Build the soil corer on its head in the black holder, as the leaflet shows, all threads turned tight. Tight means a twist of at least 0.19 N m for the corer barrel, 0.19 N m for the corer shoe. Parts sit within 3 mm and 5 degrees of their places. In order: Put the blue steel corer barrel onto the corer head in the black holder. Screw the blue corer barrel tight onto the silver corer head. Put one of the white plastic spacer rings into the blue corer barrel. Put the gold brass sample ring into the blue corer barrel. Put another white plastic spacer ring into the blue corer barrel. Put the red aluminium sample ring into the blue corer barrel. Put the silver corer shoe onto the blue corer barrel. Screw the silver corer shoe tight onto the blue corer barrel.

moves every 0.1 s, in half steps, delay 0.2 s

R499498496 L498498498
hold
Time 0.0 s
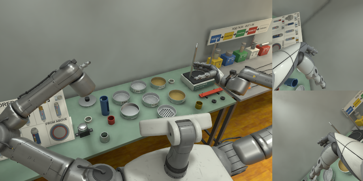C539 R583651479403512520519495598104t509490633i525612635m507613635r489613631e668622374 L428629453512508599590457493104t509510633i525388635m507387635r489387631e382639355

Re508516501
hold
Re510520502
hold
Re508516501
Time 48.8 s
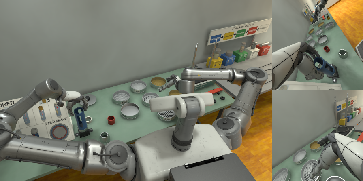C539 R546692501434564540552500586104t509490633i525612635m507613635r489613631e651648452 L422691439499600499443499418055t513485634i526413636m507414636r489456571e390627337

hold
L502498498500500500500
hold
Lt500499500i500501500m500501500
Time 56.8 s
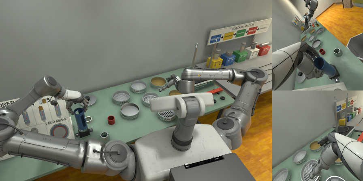C539 R546693501435564540552500586104t509490633i525612635m507613635r489613631e650648453 L422692439499600501404500470043t514479634i526418635m506419635r489457568e390627354

L502498498498608502500t503465489r500499497e524494605
L503498496498608502500t503465489i497520496r500499497
L503498496498608502500t503465489r500499497
L500498498498608502500t503465489r500499497e532492578
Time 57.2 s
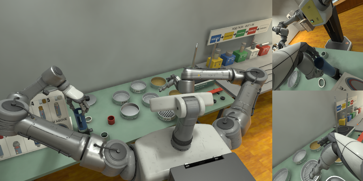C539 R546692501435564540552500586104t509490633i525612635m507613635r489613631e650648452 L422692440500600501412500547043t514479634i527419635m506420635r489456564e394626374

L500498498497608504500t503464489
L500498498499610504500t503464489r500499499
L500498498500608502500t503464489r500499499e534466540
L500498498500608502500t503464489r500499499e536452526
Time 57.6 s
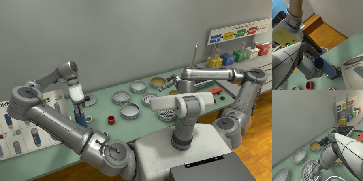C539 R546693501435564540552500586104t509490633i525612635m507613635r489613631e650648452 L423692440500600501471499596043t514479634i526419636m506420635r489455561e399624387

L500498498499608504500t503464489e534448514
L500498498499608504500t503464489m500517495
L498498498498608502500t503464489e506472485
L498498498498608502500t503464488
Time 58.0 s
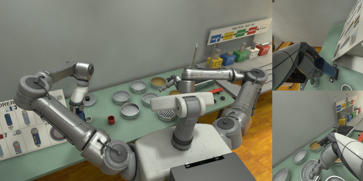C539 R547693501434564540552500586104t509490633i525612635m507613635r489613631e651648452 L423692440500600501548499588043t514479634i526419636m506420635r489454560e405615388

L498498498500608502500t503464489m500518494
L500498498500606500500t503464489e481492440
L500498498500600500500t503464489
L500498498500592502500t503464489
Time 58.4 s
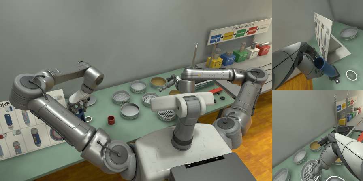C539 R546693501434564540552500586104t509490633i525612635m507613635r489613631e651648452 L423692440500600500596500526043t514479634i526419636m506420635r489454560e402611378

L500498498500582502500t503464489
L500498498500574500500t503464489
L500498500500564500500t503464489
L500498498502554500500t503464489
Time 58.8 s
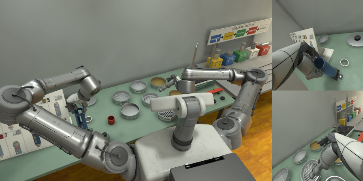C539 R546692501434564540552500586104t509490633i525612635m507613635r489613631e651648452 L423692439499600500593500463043t514479634i525419636m506420635r489454560e396615362

L500498500502532500500t503464489
Lt503464489m501516495
L504496503500504500500t502464489
Lt502464489
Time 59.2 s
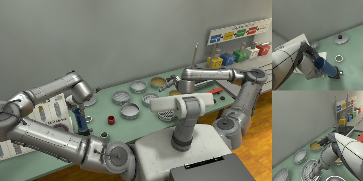C539 R546692501434564540552500586104t509490633i525612635m507613635r489613631e650648452 L422692439499600500577501437043t514479634i524418636m505422635r489454560e393618354

Lt501472493i500516497m501512496
Lt500490498i500505499m500504499
Lt500501500i500499500m500499500
hold
Li500499500m500499500
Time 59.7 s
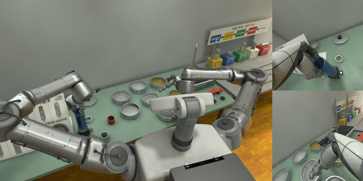C539 R546692501434564540552500586104t509490633i525612635m507613635r489613631e650648452 L422692439499600500577501437045t513481634i524418636m505421635r489454560e393618354

Lt500499500i500499500
Lt500501500i500497500m500498500
Lt499505500i500494500m501494500r500501503
Lt499508499i501492499m501490499r500501506
Lt499505500i501495500m501493500r500501507
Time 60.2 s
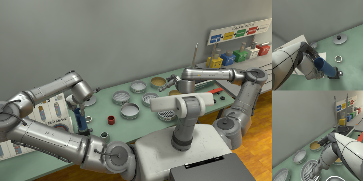C539 R546692501434564540552500586104t509490633i525612635m507613635r489613631e651648452 L422692439499600500576501436051t513483634i524415636m505418636r489454560e393618354

Rt500501500i500499500m500499500r500499500 L500496498i501499500m501497500r500501506
R491502494500498500500t500503501i500497501m500499500r500496500 L500488498t500499500r500501505
R479504491500494500500t500507502i500496501m500497500 L500478498r500501504
R456512485500488500500t500502500i500499500m500499500r500499500 L495464493503498496500i500501500r500501502
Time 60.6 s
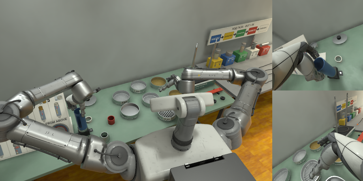C539 R546693501434564540552500586104t509491633i525611635m506612635r489612631e650649453 L422691440499600500577501436063t512489634i525409636m507410635r489455568e393618354

R432518479500482500500i500499500r500499500 L486452488509498493500
R413522474500478502500t500504501i500498501m500498501 L469456479516494486500
R403524470502476502500t500499500i500500499m500498500 L456470471523490481500
R400526470502474502500i500500499e433528538 L449478467527490480500
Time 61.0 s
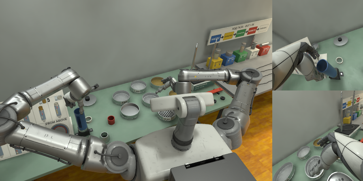C539 R535696497431564533543500590099t509494634i525609636m506611635r489609631e642653459 L421683438503600504577501437062t512488634i525410636m507410635r489457571e392621344

R400526470502474502500i500501499 L449480467529490480500
R400526470500474502500 L451480466530490478500
R401528470500474500500 L451480466529490480500
R401526470500474500500 L451480466529488480500
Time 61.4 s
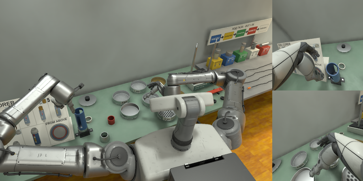C539 R513702491425563520525500597099t509494634i525608635m506609635r489609631e627659467 L410679433516595525582501443062t512488634i525410636m507410635r489457571e391633321

R401526470500474502500 L452480468529488480500e521560422
R401526472500474502500 L452480468529490482500e523560431
R401526472502474502500 L452482468531490485500e527560433
R401526472502474502500 L456484469529490484500e528554442
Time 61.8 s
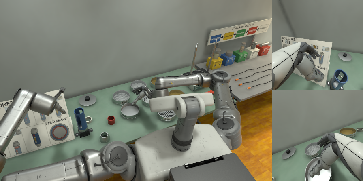C539 R491708484423563505506500600099t509494634i525608635m506609635r489609631e611665471 L400674427527585546586500450062t512488634i525410636m507410635r489457571e396645303

R401526470500474502500 L462484472527490486500
R401526472500474502500e418512503 L473486479520492489500
R401526472500474502500e413512498 L484492487513496494500
R401526474500476502500e410512494 L493496493507498497500
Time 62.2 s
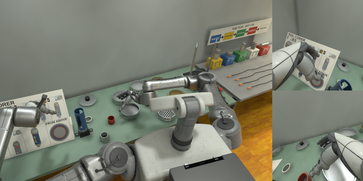C539 R469714477423563490487500599099t509494634i525608635m506609635r489609631e593669473 L390671422531570564590500456062t512488634i525410636m507410635r489457571e401656293

R401526474500476502500e409508489
R407522473500476502500e409502485
R417520477500478502500e419492485
R438514482500484502500e433492485
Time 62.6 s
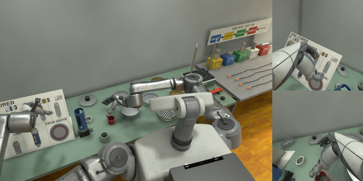C539 R447720471426562475468501595099t509494634i525608635m506609635r489609631e575670471 L389670421532567567590500457062t512488634i525410636m507410635r489457571e402657291

R459508489502490502500e457494489
R480500497
R496500499
hold
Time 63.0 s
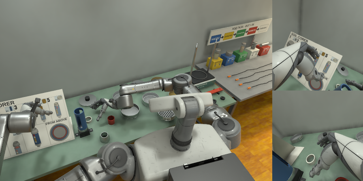C539 R435723467429562467458500591099t509494634i525608635m506609635r489609631e565669469 L389670421532567567590500457062t512488634i525410636m507410635r489457571e402657291

hold
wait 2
R504498499
R506498499
hold
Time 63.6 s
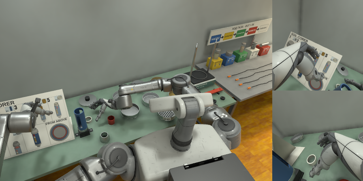C539 R435723468428562467458500591099t509494634i525608635m506609635r489609631e565669469 L389670421532567567590500457062t512488634i525410636m507410635r489457571e402657291

hold
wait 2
Rt500499500i498501500m499487499r500495500
Rt500498500i495502500m499463489r499472497
Rt500497499i493503499m499446465r499441472
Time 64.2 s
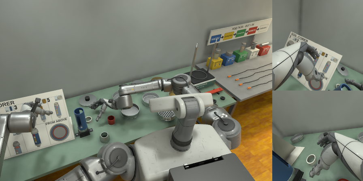C539 R435723468428562468459500591099t509493634i525609635m506608635r489609631e565669469 L389670421532567567590500457062t512488634i525410636m507410635r489457571e402657291

Ri494502499m501456451r500445451
Ri498501499m500479461r499471450
Rt500499500i498501500
Rm501499493r502498491
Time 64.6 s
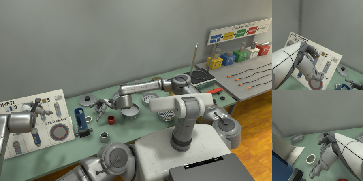C539 R435723468428562468459500591074t509491633i517612634m506549592r487546592e565669469 L389670421532567567590500457062t512488634i525410636m507410635r489457571e402657291

Rr501499495
hold
hold
hold
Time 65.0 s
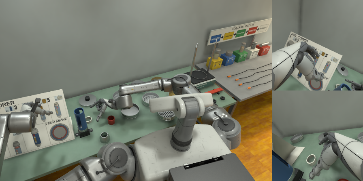C539 R435723468428562468459500591074t509490633i516612634m507547580r489543573e565669469 L389670421532567567590500457062t512488634i525410636m507410635r489457571e402657291

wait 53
R495506495t501505501i500492501
R487514492t501509501i500489501
R478524488498498500500t502511501i500488501
R474528486t502510500i500490500
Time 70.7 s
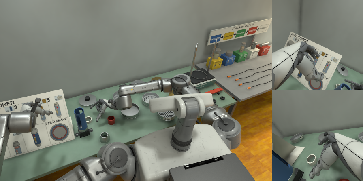C539 R434725467428562467458500591064t509495634i516604635m507547580r489544572e563670468 L389670421532567567590500457062t512488634i525410636m507410635r489457571e402657291

R472528485t502509500i500490500
R476526486t502509500i500490500
R483518489t502510500i500490500
R489512492t502510500i500489500
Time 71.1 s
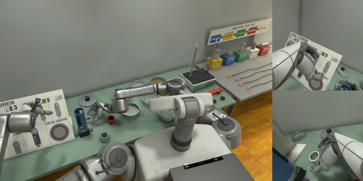C539 R428731464429562466457501591045t512508634i516591635m507547580r489544572e557675465 L389670421532567567590500457062t512488634i525410636m507410635r489457571e402657291

Rt502509500i500489500
Rt501509500i500489500
Rt501507500i500489500
Rt500499500i500495500
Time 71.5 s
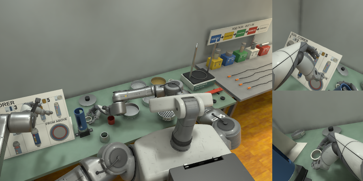C539 R426733464429562466458501591027t513519634i516578636m507547580r489544572e555676464 L389670421532567567590500457062t512488634i525410636m507410635r489457571e402657291

R502496498t500502499i501495498r500500499
R502488498t500509498i501491497m500500497r500500497
R502472498t501515498i502488497r500500497
R502446498500496500500t501514498i501489498m500500496r500500497
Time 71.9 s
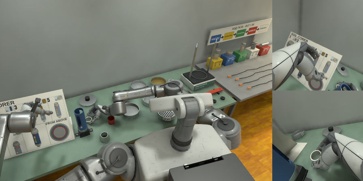C539 R426732464429562466458501591026t513518634i517574635m507547579r489544570e555676464 L389670421532567567590500457062t512488634i525410636m507410635r489457571e402657291

R503424496500492500500t501516497i501486497m500500497r500500497
R503408492502484498500t501515498m500500497r500500497
R504400490503476496500t501515498m500500497r500500497
R503394494503476496500t501515498m500500497r500501497e498410498
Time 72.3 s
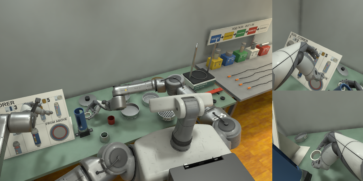C539 R426719463431562463452500588025t514520634i516574635m507547575r489544566e555662466 L389670421532567567590500457062t512488634i525410636m507410635r489457571e402657291

R503392494502476498500t501515498m500500497r500501497e519478507
R507402479500474498500t501515497m500500497r500501497
R512410465502474498500t501515497m500500497
R512422451502476498500t501515497m500501498r500501498
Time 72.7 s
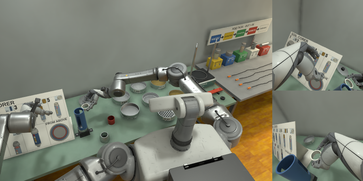C539 R427697460441565453438501578025t514520634i516574635m507547571r489545562e558650466 L389670421532567567590500457062t512488634i525410636m507410635r489457571e402657291

R513436443502478498500t501515498m500501498
R512458453500482498500t500515498m500501499r500502499
R509474471500490500500t500515498
R506486485t500515497
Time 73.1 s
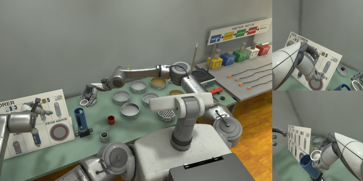C539 R429684450450567446427500568025t514520634i516574635m507548568r489546560e560649467 L389670420532567567590500457062t512488634i525410636m507410635r489457571e402657291

R505494495500498500500t500515497
R502498498t500515497
Rt500515497
R500498498t500515497
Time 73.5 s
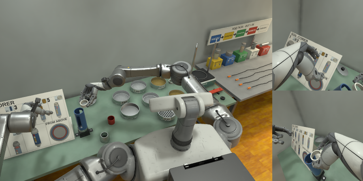C539 R430683448451567444425501567025t514520634i516574635m507548568r489547560e560649467 L389670421532567567590500457062t512488634i525410636m507410635r489457571e402657291

R493498491502500498500t500515497
R485500481505500497500t500515498i503485497
R478502472507500493500t500515498
R475506468509500491500t500515497
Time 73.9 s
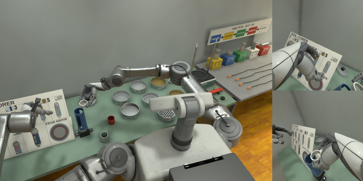C539 R428683447452568445425501566025t514520634i516574635m507548568r489547560e558647466 L389670421532567567590500457062t512488634i525410636m507410635r489457571e402657291

R478506472507500493500t500515497
R485508477505500495500t500515497i501486496
R494508487t500515497
R499506494t500515497
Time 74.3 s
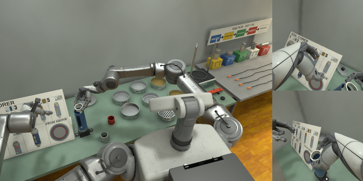C539 R423685442456573448425502566025t514520634i517574636m507548568r489547560e551643462 L388670421532567567590500457062t512488634i525410636m507410635r489457571e402657291

R501502496t500515498
R501502494500502502500t500515498
R499502494497500506500t500515498
R501502496493500507500t500516497
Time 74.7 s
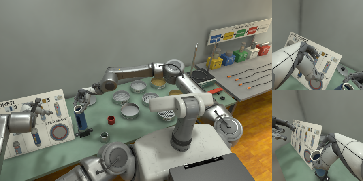C539 R422687441456574449426501567026t513519634i516574635m507548568r489547560e550642461 L389670421532567567590500457062t512488634i525410636m507410635r489457571e402657291

R504504501488500510500t500515497
R506506501488500512500t500515497
R506506501488500512500t500515498
R504504501488500510500t500515498
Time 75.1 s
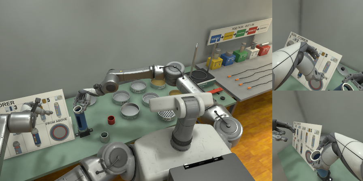C539 R422687441451567444425501567026t513519634i516574635m507548568r489547560e552649464 L389670421532567567590500457062t512488634i525410636m507410635r489457571e402657291

R504502501493500507500t500515498
R504500499t500516497i502487497
Rt500516497
Rt500516497
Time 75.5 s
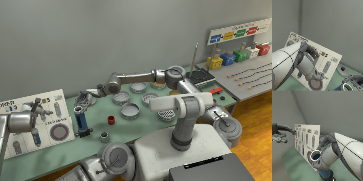C539 R422688441448561441425501566026t513519634i516573635m507548568r489547560e554654465 L389670421532567567590500457062t512488634i525410636m507410635r489457571e402657291

Rt500515498
Rt500515498
Rt500512498i502489497
Rt500505499i501496499
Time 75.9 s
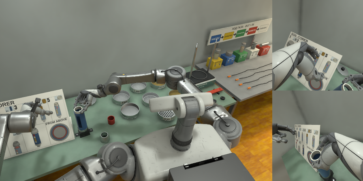C539 R422688441448561441425501567026t513519634i516574635m507548568r489547560e554654465 L389670421532567567590500457062t512488634i525410636m507410635r489457571e402657291

R502496498t500500499i500501500
Rt500499500
Ri500501500
Rt500499500
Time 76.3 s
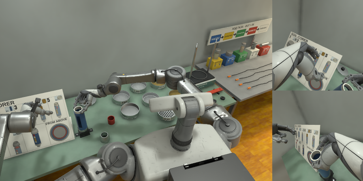C539 R422688441448561441425501567028t513518634i517576635m507548568r489547560e554654465 L389670421532567567590500457062t512488634i525410636m507410635r489457571e402657291

Rt500498500i500502500
Rt499495500i499507500m500499503r500499503
Rt499494500i500511500m500499506r500499505
Rt500497500m500500506r500499506
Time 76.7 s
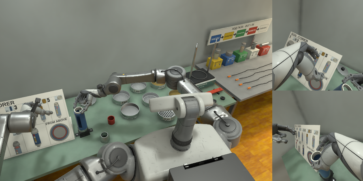C539 R422688441448561441425501567032t513515634i516579635m507548569r489547561e554654465 L389670421532567567590500457062t512488634i525410636m507410635r489457571e402657291

Rt500501500i500504500m500500507r500499506
Rm500500506r500498505
Rr500498504e496528499 Le498496502
Rt500501500m499500502e496560499 Le498494502
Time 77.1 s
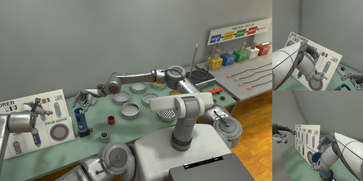C539 R422688441448561441425501567038t512513634i516587635m507547578r489545569e554654465 L389670421532567567590500457062t512488634i525410636m507410635r489457571e402657291

Re494582497
Rm500500501e491590491
Re486594484
Re480594474
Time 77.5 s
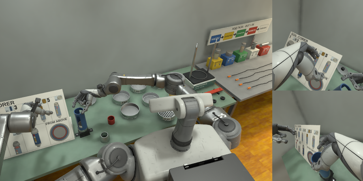C539 R422688441448561441425501566037t513514634i516587635m506547580r489544571e554669464 L389670421532567567590499457062t512488634i525410636m507410635r489457571e402657291

R503500496e477594468
Re472586461
R502498498t500498500i500502500e468580456
R508490503500500500500t499495500i500506500
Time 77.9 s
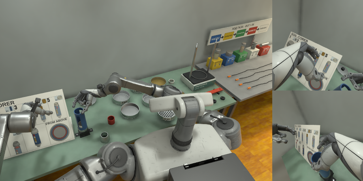C539 R422688441448561440425501566037t513514634i516587635m507547580r489544571e550688458 L389670421532567567590499457062t512488634i525410636m507410635r489457571e402656291

R515480508t499492500i500509500e503492505
R536472518500502500500t498490500i500510500e525482520
R558474528500506500500t498489500i500510500e541500521
R584488530500510500500t498489500i500511500e565520523
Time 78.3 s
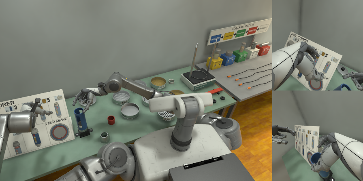C539 R426685443448561441426501567049t511506634i516596636m507547580r489544571e550691458 L389670421532567567590500457062t512488634i525410636m507410635r489457571e402656291

R603506527502512500500t498491500i500509500e587530524
R611518526500514500500e600534522
R614520524500514498500e601532516
R614520524500514498500e602532508
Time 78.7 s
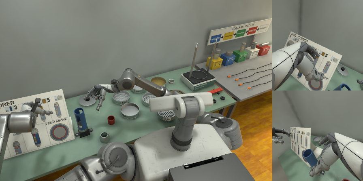C539 R445685450442561446432500574068t509494634i516609635m507547580r489544571e568697463 L389670421532567567590499457062t512488634i525410636m507410635r489457571e402656291

R614520524500514498500e603528502
R614520524500514498500e606522499
R612520524500514498500e605520492
R611518526500514498500e605520487
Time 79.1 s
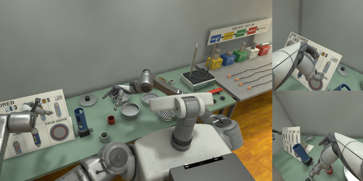C539 R469690456437562454441501581068t509493634i516609635m507547580r489544571e591703463 L389670421532567567590499457062t512488634i525410636m507410635r489457571e402656291

R611518526500514498500e606514481
R614520524500514498500e610514473
R614520524500514498500e609512465
R614522524500514498500e610508459
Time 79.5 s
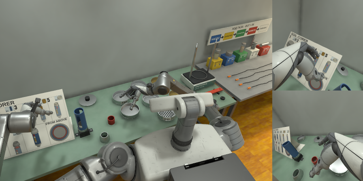C539 R492694462432563462451500587068t509493634i516609635m507547580r489544571e614707459 L389670421532567567590499457062t512488634i525410636m507410635r489457571e402657291

R611520526500514498500e609504453
R611520526500514498500e606502446
R613520526500514498500
R614520524500514498500
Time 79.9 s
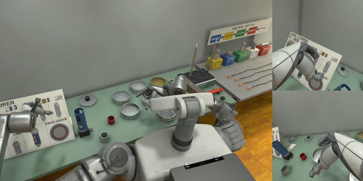C539 R515698468429564470461500592068t509493634i516609635m507547580r489544571e637708449 L389670421532567567590500457062t512488634i525410636m507410635r489457571e402657291

R611520526500514500500
R611520526500516500500
R611520526500516500500e582486418
R612520524500514498500e574484417
